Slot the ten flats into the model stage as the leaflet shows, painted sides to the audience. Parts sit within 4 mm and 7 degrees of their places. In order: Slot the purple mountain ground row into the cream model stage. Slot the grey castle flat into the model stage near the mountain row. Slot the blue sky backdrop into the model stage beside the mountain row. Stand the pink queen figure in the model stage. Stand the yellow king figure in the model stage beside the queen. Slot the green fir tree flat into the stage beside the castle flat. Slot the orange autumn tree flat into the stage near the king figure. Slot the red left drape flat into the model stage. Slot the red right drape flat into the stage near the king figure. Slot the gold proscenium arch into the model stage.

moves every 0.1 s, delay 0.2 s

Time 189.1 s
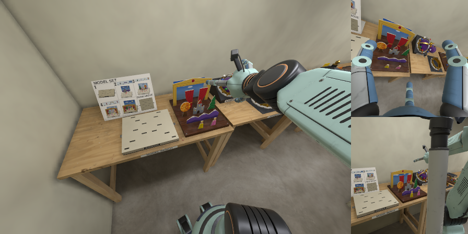C545 R552558352504543590600497497142t500418647i571541647m429541647e535518211

hold
R500496500
R500488500e500491500
R500480501501500500500e501482500
R499476502e502478500
R499478502e502479500
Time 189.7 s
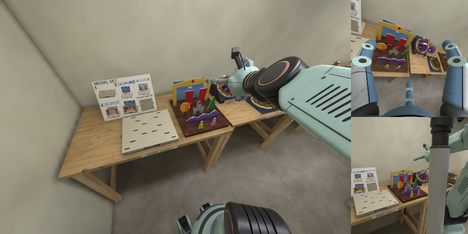C545 R552556353504542590600497497142t500418647i571541647m429541647e534519212

R500483500e502481500
R500492499499500500500e502486501
R500501499
hold
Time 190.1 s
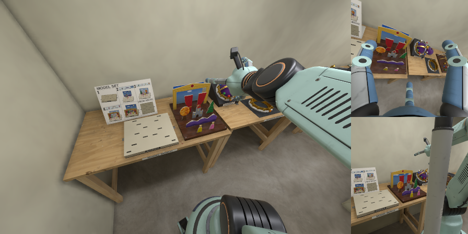C545 R552558354504543590600497497142t500418647i571541647m429541647e535520212

hold
hold
hold
B501499500
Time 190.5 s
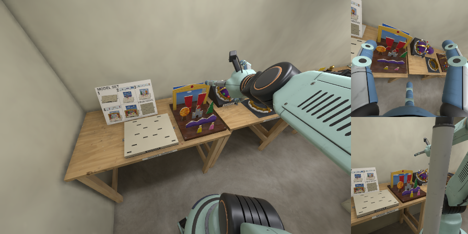C545 R552559353504543590600497497142t500418647i571541647m429541647e535520212

B505495502
B510490505
B516484508
B521479511
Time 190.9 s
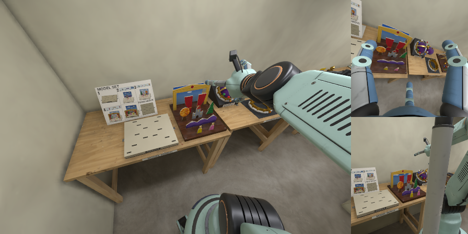C545 R552558354504543590600497497142t500418647i571541647m429541647e535520213

B526474513
B529471514
B531468515
R500500501 B533467517
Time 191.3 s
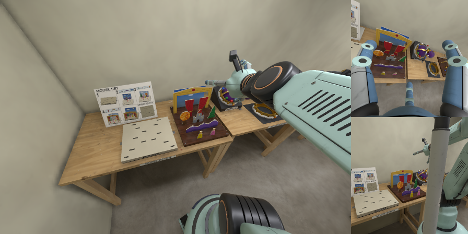C545 R552559353504543590600497497142t500418647i571541647m429541647e535520212

B534466517
B534466517
B533466517
B531469516
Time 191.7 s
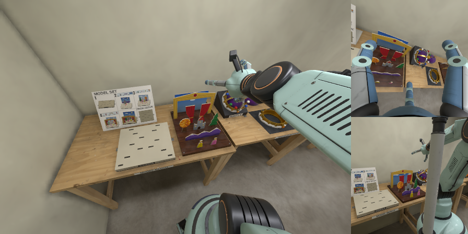C545 R552559354504543590600497497142t500418647i571541647m429541647e535520212

B529471514
B525475512
B520480510
B515484508
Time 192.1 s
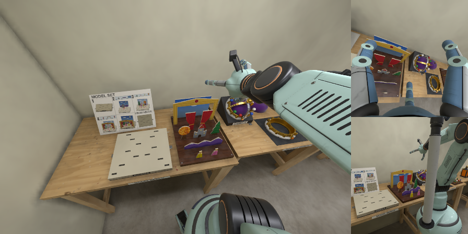C545 R552559353504543590600497497142t500418647i571541647m429541647e535520211

B510490505
B505495503
hold
hold
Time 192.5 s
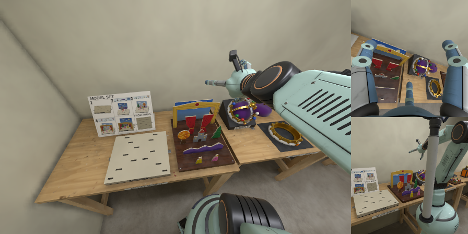C545 R552559353504543590600497497142t500418647i571541647m429541647e535520211

hold
hold
hold
hold
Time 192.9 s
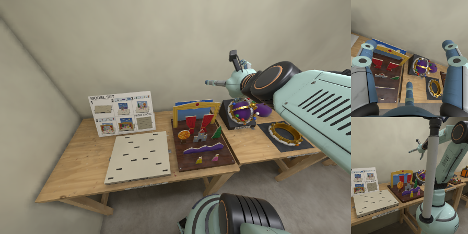C545 R552559353504543590600497497142t500418647i571541647m429541647e535520212

hold
R496506501498497498500t500503500i497498500m503498500
R492513503495493495500t500512500i490494500m510494500
R489519505492490493500i490494500m510494500
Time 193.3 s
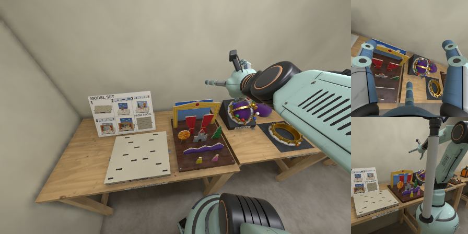C545 R551560354503544590600496499142t500419647i570540647m430540647e535520213

R487522506491488492500t500510499i491495499m509495499
R486523506491487491500t500506500i491495500m509495500
R487523505491487491500t500505500i490495500m510495500
R488523504491487492500t500505500i490494500m510494500
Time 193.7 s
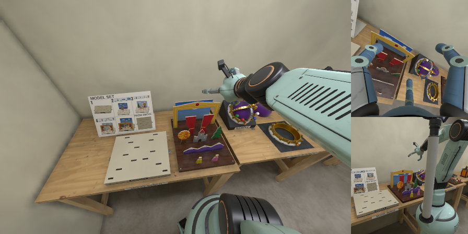C545 R545570356494556583597485517116t500433647i557533647m443533647e537517219

R489522503491488493500t500507500i490494500m510494500
R492518502493490494500t500508500i490494500m510494500
R494514501495492495500t500508500i490494500m510494500
R495515501495491495500t500508500i490494500m510494500
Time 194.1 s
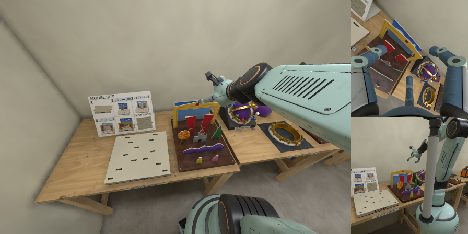C545 R541579357487567574590477536092t500441647i544526647m456526647e539514227

R495518501494489495500t500509500i490494500m510494500
R495521501492487495500t500509500i489494500m511494500
R495524500492486494500t500511500i490495500m509495500
R497525499492485494500t500512500i495497500m505497500
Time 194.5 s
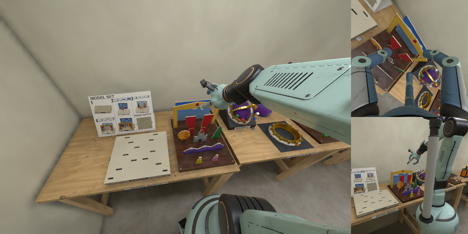C545 R538587357481574564581475553065t500452647i532519647m468519647e540512235

R499525497492484494500t500512500i497498500m503498500
R500525497492484495500t500502499i498498499m502499499
R501525497492484496500t500506498i490494497m510494497
R503524496492484497500t500505500i499500500m501500500
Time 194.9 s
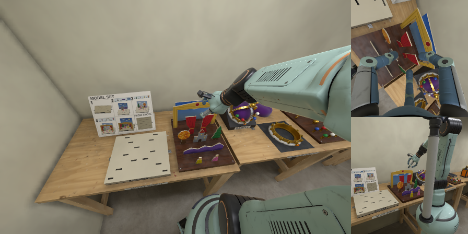C545 R537599355475583549564476573048t500465647i526515647m473515647e540510247

R504525495493484498500t500507499i493496498m507496498
R505525494493484499500t500502501i504503501m496502501
R507523493493484500500m496502501
R507523493494483501500
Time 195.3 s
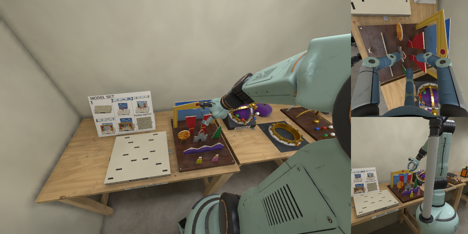C545 R539610353467589532543483589036t500471646i521512645m479512645e542510259

R508523493495483503500
R508522492496483504500
R508520491497484504500
R507516492497487504500
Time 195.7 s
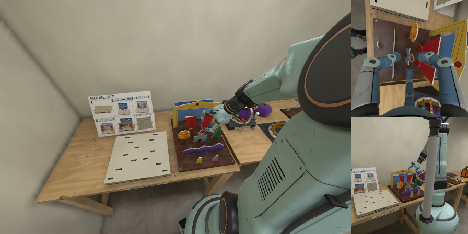C545 R542620349457589515519492598043t500470647i525515646m474515646e546511273

R505513494498490505500
R505514494499490505500
R505517494499489505500
R505524497498489505500
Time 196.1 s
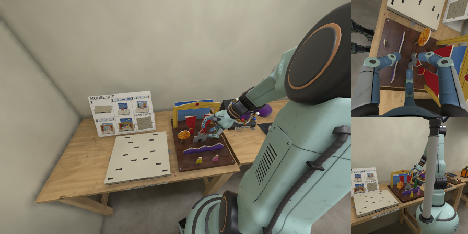C545 R544626345449586504501496600043t500470647i525515646m474515646e551514283

R505532500498490505500
R503533503499494503500
R500531505500497501500
R499525505
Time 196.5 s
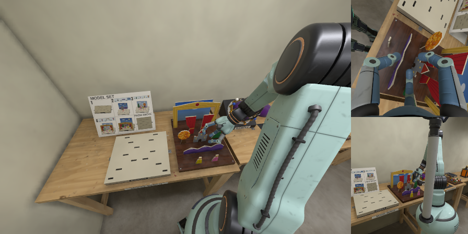C545 R546639344443582495487498599043t500470647i525515646m474515646e558521297

R499520504
R500512503
R500505501
R500502500
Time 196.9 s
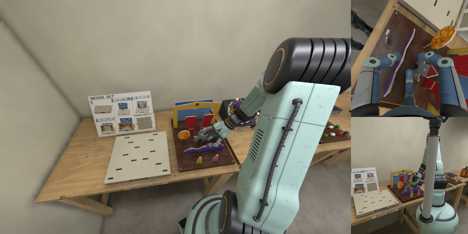C545 R545648346443582494486497599043t500470647i525515646m474515646e560525304

hold
hold
hold
R499501498499500500500t500505500i496498500m504498500
R499504496499499500500
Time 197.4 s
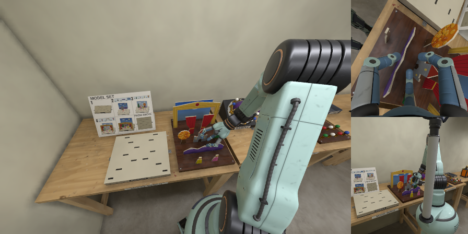C545 R545648346443582494486497599043t500470647i525515646m474515646e560526304

R499510496t500505500i496497500m504498500
R500515497t500505500i496497500m504498500
R500518499t500505500m504498500
R500520500t500505500i496498500m504497500
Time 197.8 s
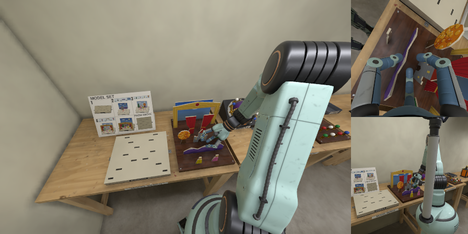C545 R545652345443582493485498599032t500476647i521512646m479512647e561527307

R500520500t500505500i496498500m504497500
R500519500t500505500i496498500m504497500
R500515500t500505500i496498500m504498500
R500510500t500505500i496498500m505498500
